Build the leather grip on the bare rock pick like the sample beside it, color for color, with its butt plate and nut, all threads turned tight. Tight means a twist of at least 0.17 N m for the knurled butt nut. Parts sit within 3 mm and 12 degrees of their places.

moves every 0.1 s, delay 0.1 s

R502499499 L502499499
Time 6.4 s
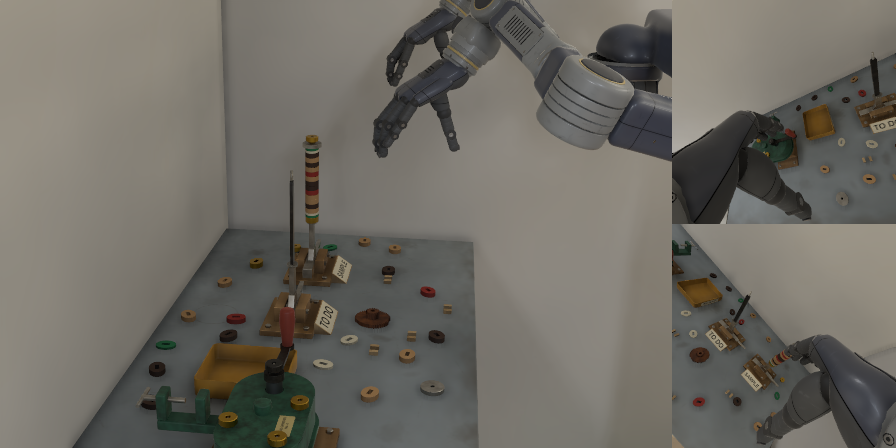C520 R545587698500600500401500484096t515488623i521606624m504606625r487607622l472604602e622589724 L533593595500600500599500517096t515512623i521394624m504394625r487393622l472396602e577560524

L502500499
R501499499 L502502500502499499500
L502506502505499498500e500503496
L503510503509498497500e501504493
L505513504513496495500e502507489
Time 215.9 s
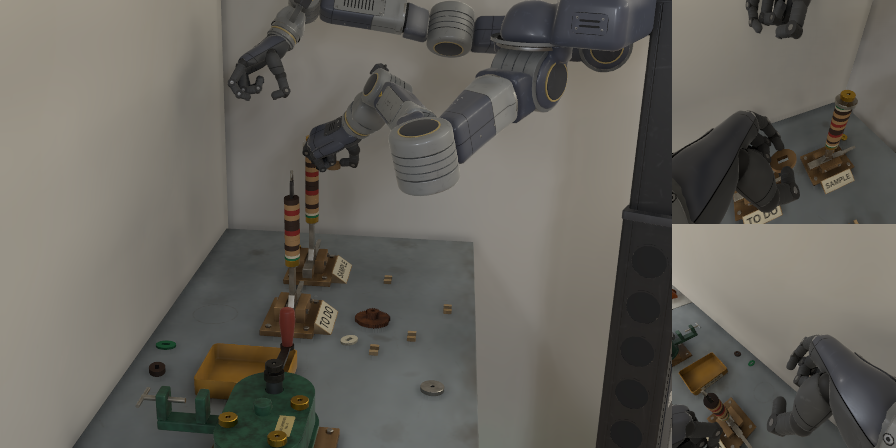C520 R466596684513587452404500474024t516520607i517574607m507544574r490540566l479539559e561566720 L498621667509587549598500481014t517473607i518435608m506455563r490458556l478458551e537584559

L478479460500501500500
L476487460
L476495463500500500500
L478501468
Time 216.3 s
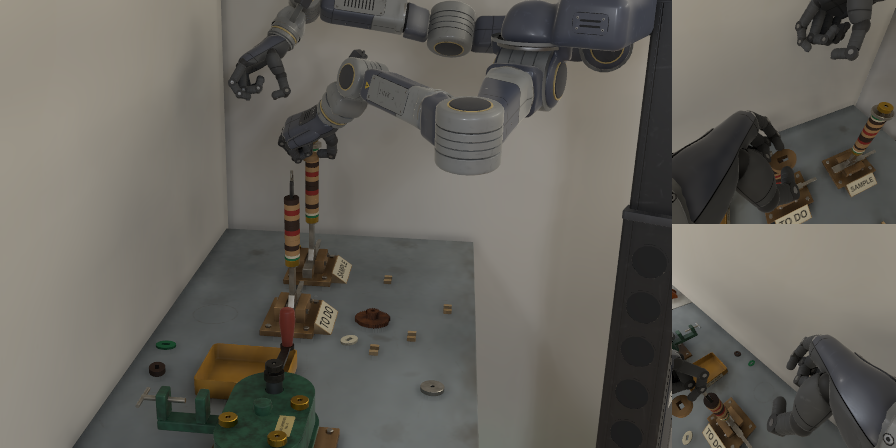C520 R466596684513587452404500474024t516520607i517574607m507544574r490540566l479539559e561566720 L487615649509587549598500481014t517473607i518435608m506455563r490458556l478458551e549578551

L484503478e508502497
L491502487e503500499
L497501494500499500500
hold
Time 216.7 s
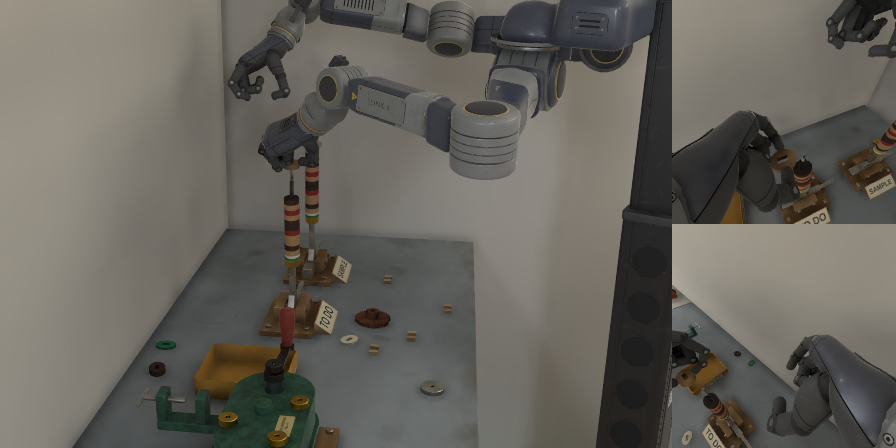C520 R466596684513587452404500474024t516520607i517574607m507544574r490540566l479539559e561566720 L482616642510586549598500481014t517473607i518435608m506455563r490458556l478458551e552578550

hold
hold
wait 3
L502499502
hold
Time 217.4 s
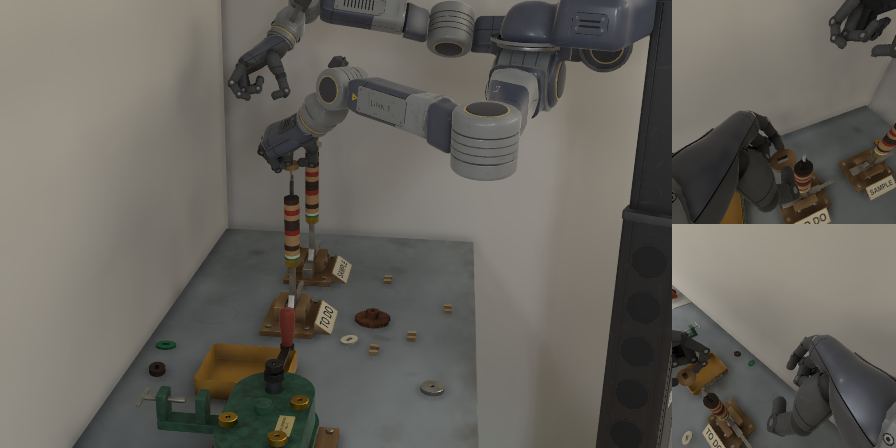C520 R466596684513587452404500474024t516520607i517574607m507544574r490540566l479539559e561566720 L482616642509586550598500482014t517473607i518435608m506455563r490458556l478458551e552579550

hold
hold
L502499503
L501499507500501500500
L501500512499502500500
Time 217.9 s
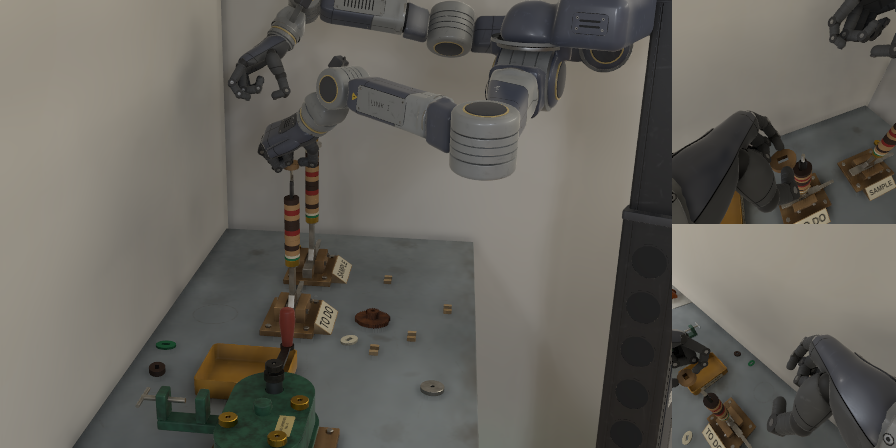C520 R466596684513587452404500474024t516520607i517574607m507544574r490540566l479539559e561566720 L482616643509586550598500482014t517473607i518435608m506455563r490458556l478458551e551579550

L501500516
L501502516500501501500
L501504513500501501500
L501508507500501500500
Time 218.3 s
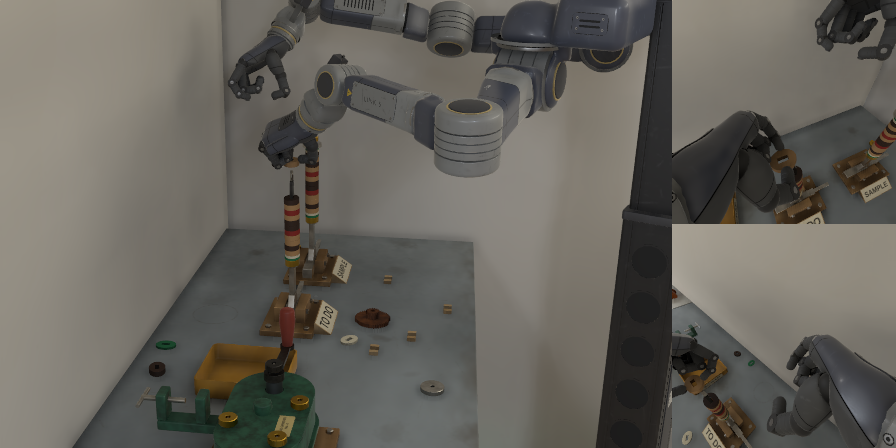C520 R466596684513587452404500474024t516520607i517574607m507544574r490540566l479539559e561566720 L481617650510587549598500479014t517473607i518435608m506455563r490458556l478458551e545579553

L502511503e497503502
L502512501
L502512500
L501514500
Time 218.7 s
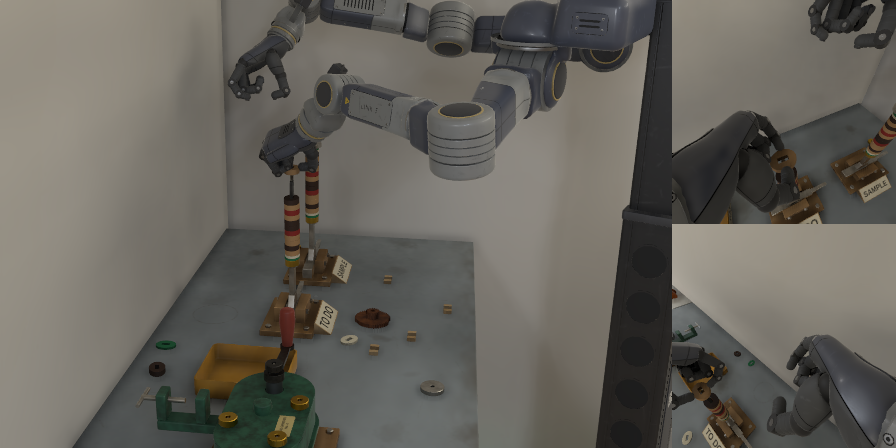C520 R466596684513587452404500474024t516520607i517574607m507544574r490540566l479539559e561566720 L482622651511587549598500478014t517473607i518435608m506455563r490458556l478458551e545581553

L501516500
L501518500
L501518500
L502513500
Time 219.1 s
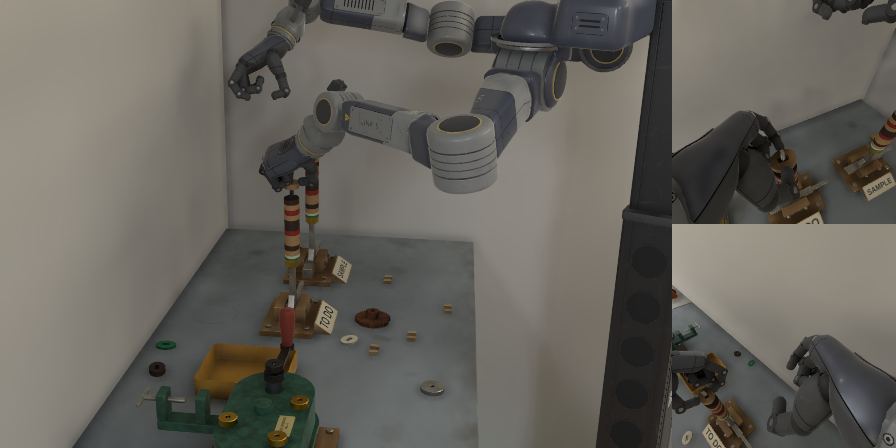C520 R466596684513587452404500474024t516520607i517574607m507544574r490540566l479539559e561566720 L481630651511587549598500478014t517473607i518435608m506455563r490458556l478458551e546587554

L502507500
L501503500
hold
hold
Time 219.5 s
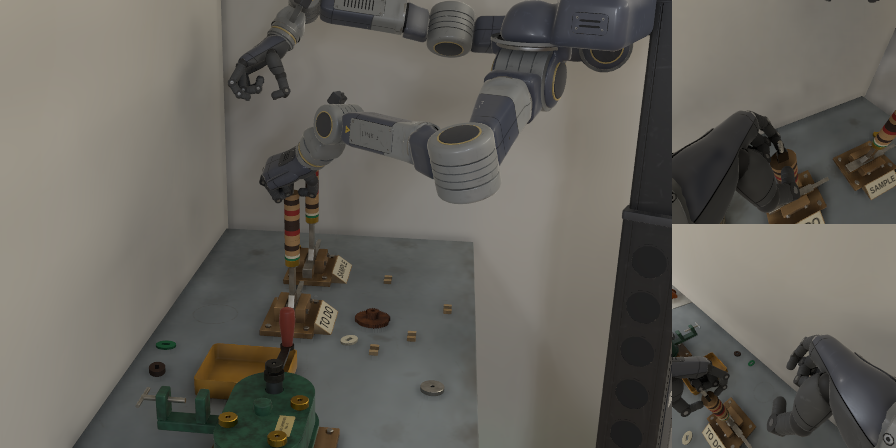C520 R466596684513587452404500474024t516520607i517574607m507544574r490540566l479539559e561566720 L481633651511587549598500479014t518473607i518435608m506455563r490458556l478458551e546588554

hold
Lt499496498i501506498
Lt499499499i500502499
Lt500501500i500499500
Lt500503500i500498500
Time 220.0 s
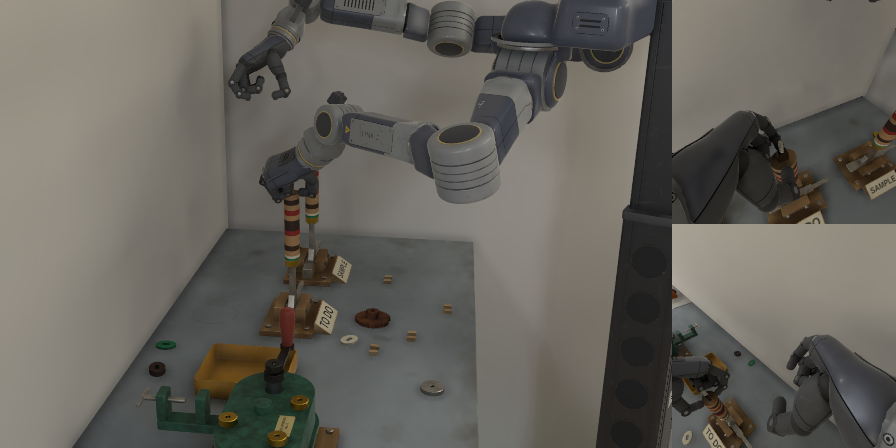C520 R466596684513587452404500474024t516520607i517574607m507544574r490540566l479539559e561566720 L481633651511587549598500479014t518473607i518434608m506455563r490458556l478458551e546588554

Lt500504501i500496500
Lt499505501i499496500
Lt499505500i499493500m500501505r500500503l500501504
Lt499503499i499495500m500501506r500501504l500501503
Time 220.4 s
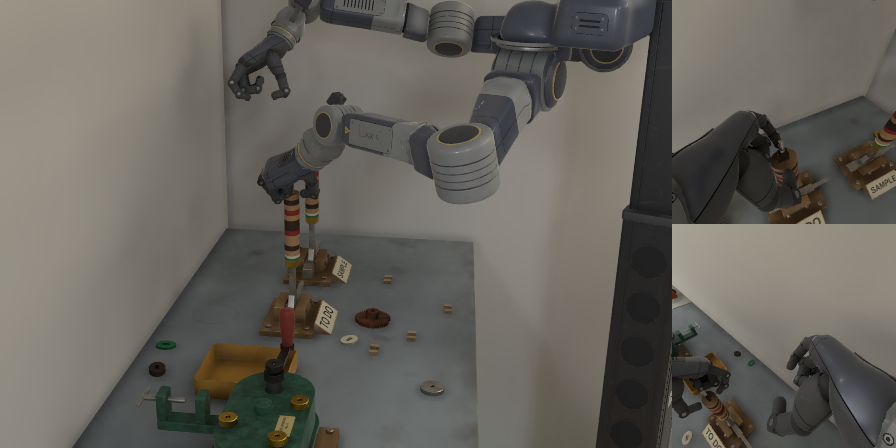C520 R466596684513587452404500474024t516520607i517574607m507544574r490540566l479539559e561566720 L481633651511587549598500479022t517479607i517429608m506455564r490458557l478459552e546588554

Lm500500506r500500505l501502505
Lm500500506r500501505l500500503
Lm500501505r500500503l500500503
R505499499500502500500 L501497499r500500502l500500502
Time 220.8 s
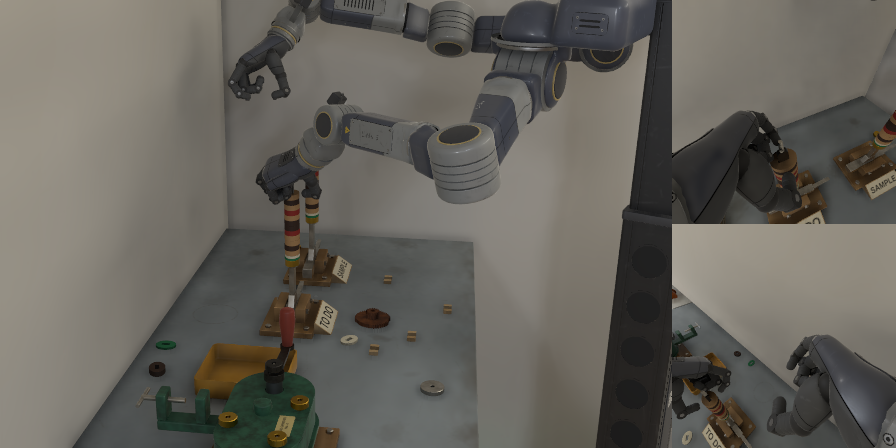C520 R466596684513587452404500474024t516520607i517574607m507544574r490540566l479539559e561566720 L481633651511587549598500479025t517480606i517426608m506456572r490459563l478460557e546588554

R510499497500504500500 L501494497m500500502r500500502
R516499495500506500500 L501491495l501500501e500490498
R520498493500508500500 L501488493500502500500l501500501
R522497489500512500500 L499485487500504500500r500501501
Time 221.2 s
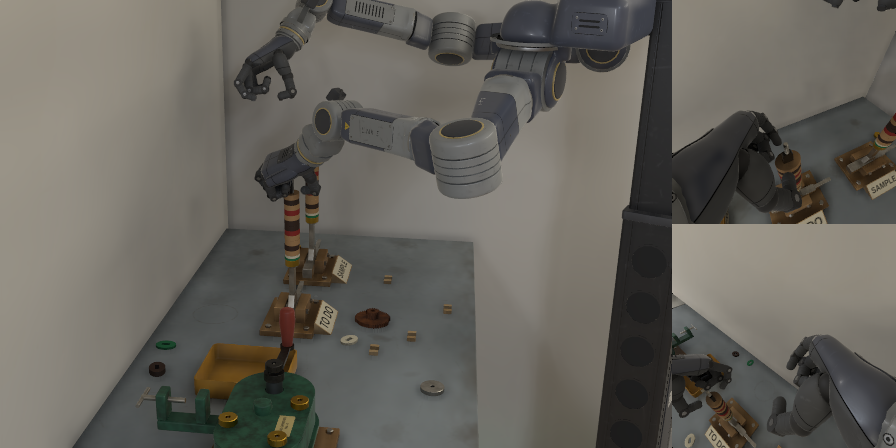C520 R471596682509587451402500482024t516520607i517574607m507544574r490540566l479539559e564575734 L481630649511587549597500477025t517480606i517426608m506456574r490459565l478460558e547584553

R523497486500514500500 L497482481500506500500l500500501
R520498484499515500500 L496484479500507500500r500501501l500501501
R514498484499516500500 L495489479500507500500
R509499486499514500500e500494502 L496494483
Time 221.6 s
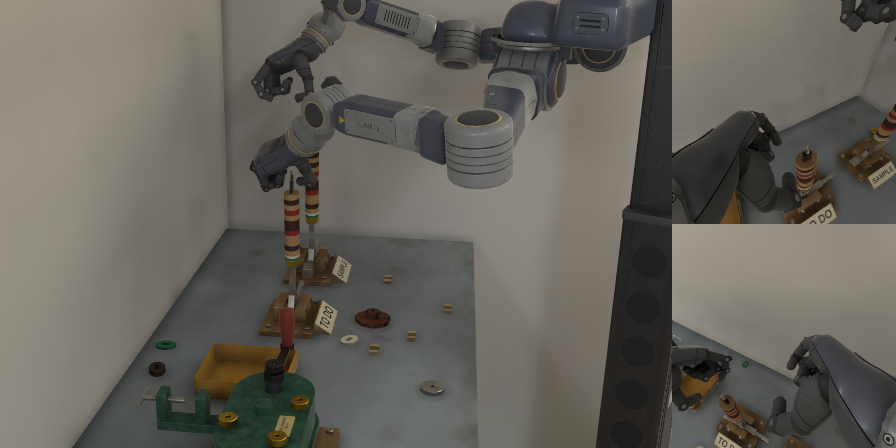C520 R478596676497587450400500506024t516520607i517574607m507544574r490540566l479539559e568577742 L479624640516587547595500468025t517480606i517426608m506456574r490460566l478461559e551582551

R506499488500512500500e499492499 L497497489
R504499492500509500500 L499499495
R503498495500505500500
hold
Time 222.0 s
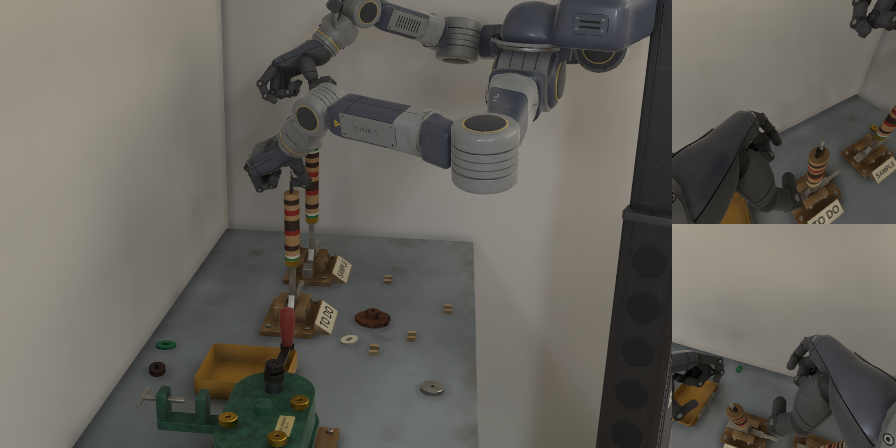C520 R479595672490587451402500519024t516520607i517574607m507544574r490540566l479539559e567575742 L478623636517587547594500467025t517480606i517426608m506456574r490460566l478461559e552583550

R502500499 L502499501
R502500500
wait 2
R502499500
hold
R502498500
hold
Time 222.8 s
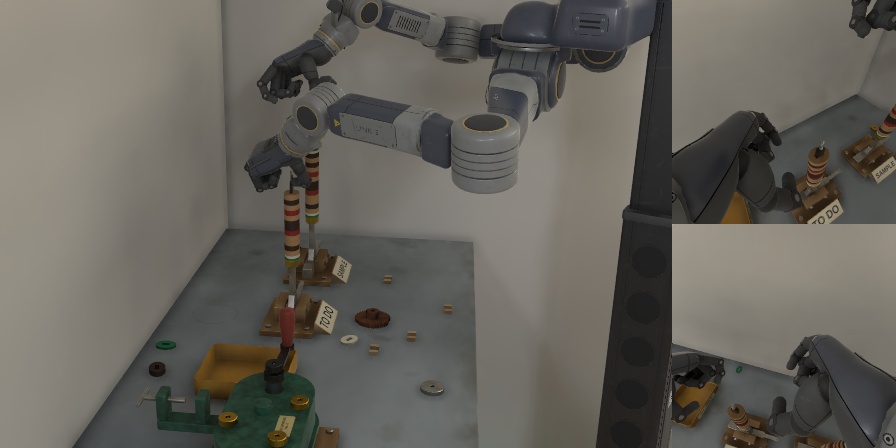C520 R479595671491587451402500519024t516520607i517574607m507544574r490540566l479539559e567575741 L478623636517587547594500467025t517480606i517426608m506456574r490460566l478461559e552583550

hold
hold
B500501500
B500505500
B499512500
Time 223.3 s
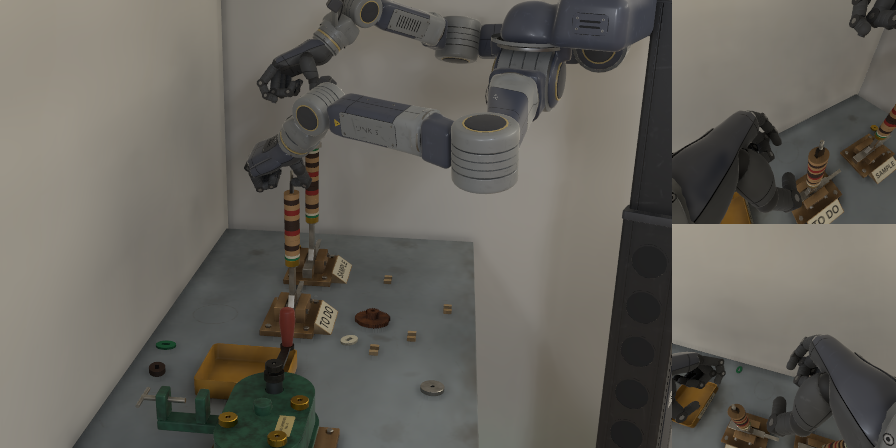C520 R479595671490587451402500519024t516520607i517574607m507544574r490540566l479539559e567575741 L478623636517587547594500467025t517480606i517426608m506456574r490460566l478461559e552583550

B498519500
B497526499
B497533499
B496539500
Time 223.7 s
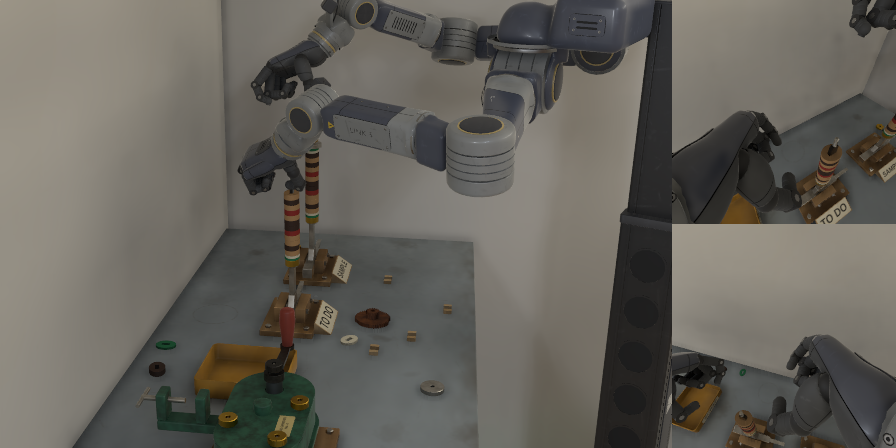C520 R475595663490587451402500519024t516520607i517574607m507544574r490540566l479539559e562575731 L474623628517587547594500467025t517480606i517426608m506456574r490460566l478461559e547583540

B496543500
B495547499
B495552499
B495555500
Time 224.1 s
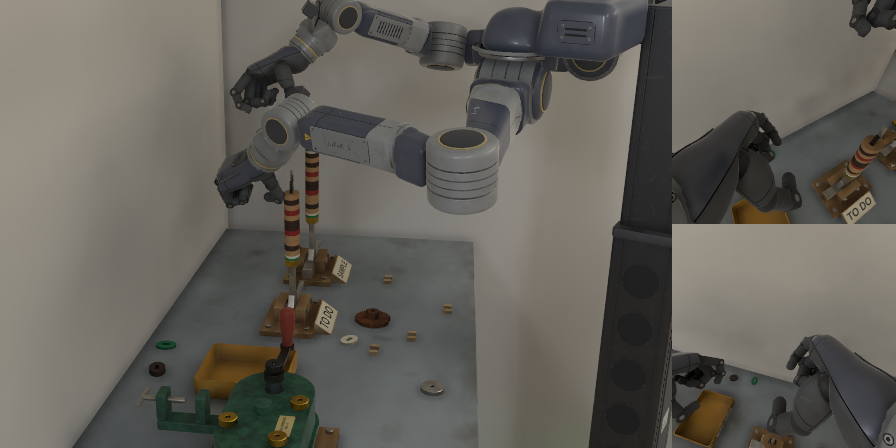C520 R466595645490587451402500520024t516520607i517574607m507544574r490540566l479539559e553575712 L465623610517587547594500467025t517480606i517426608m506456574r490460566l478461559e538583521

B495557500
B494559499
B494560499
B494559499
